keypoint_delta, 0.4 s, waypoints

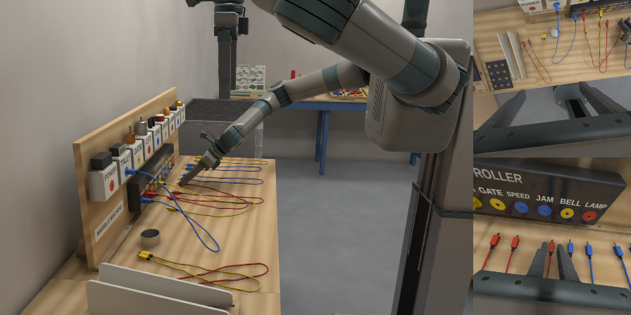R -197 561 1396, -70 71 8, 12 0 99, 24. L -18 127 891, 0 100 0, 8 0 100, 128. Base. Camera 583, 0 31 95, 100 -1 0

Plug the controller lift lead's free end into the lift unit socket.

R498505500501502500501501500 L501500500499499501499499501 B500500500
